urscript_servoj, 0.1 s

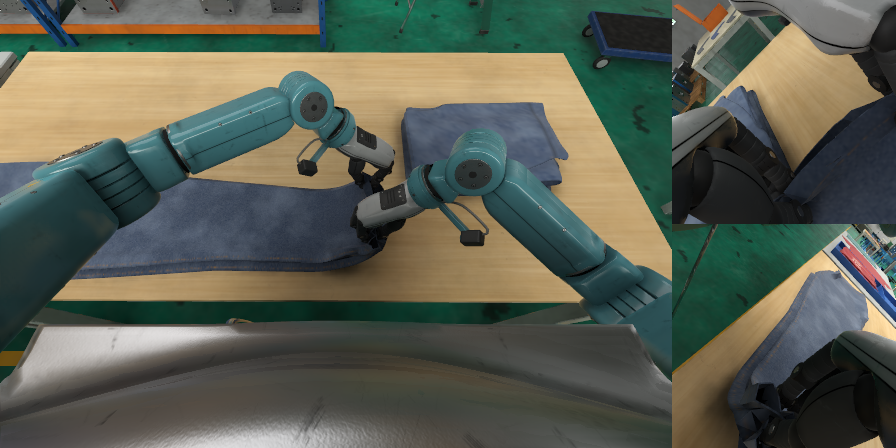R joints 27 32 -42 120 63 -79 -34, 327 -69 108, 0 2 -100, 0 100 2, 1, tips 14 39 125, 22 56 125, 3 54 126. L joints 62 13 -73 80 78 -58 -33, 443 -69 108, 0 -5 -100, 0 100 -5, 1, tips 16 -34 124, 20 -50 126, 4 -49 125. Torso joints 378. Base. Head 0 63. Camera 108 0 593, 45 0 -89, 0 -100 0
servoj([0.4720, 0.5530, -0.7302, 2.0950, 1.1050, -1.3863, -0.5956]) # right
rq_move(252) # right
set_thumb([0.014, 0.039, 0.125]) # right
set_index([0.022, 0.056, 0.125]) # right
set_middle([0.003, 0.054, 0.126]) # right
servoj([1.0772, 0.2202, -1.2756, 1.3991, 1.3540, -1.0072, -0.5810]) # left
rq_move(253) # left
set_thumb([0.016, -0.034, 0.124]) # left
set_index([0.020, -0.050, 0.126]) # left
set_middle([0.004, -0.049, 0.125]) # left
set_torso([0.378])
set_base([0.000, 0.000, 0.0000])
set_head([0.0000, 1.1076])

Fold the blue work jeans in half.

servoj([0.5357, 0.4884, -0.7356, 2.1293, 1.0875, -1.4792, -0.5011]) # right
rq_move(255) # right
set_thumb([0.017, 0.062, 0.116]) # right
set_index([0.020, 0.043, 0.120]) # right
set_middle([0.004, 0.046, 0.122]) # right
servoj([1.0945, 0.2929, -1.2359, 1.4916, 1.3973, -1.0365, -0.5682]) # left
rq_move(255) # left
set_thumb([0.018, -0.056, 0.116]) # left
set_index([0.019, -0.035, 0.119]) # left
set_middle([0.005, -0.043, 0.121]) # left
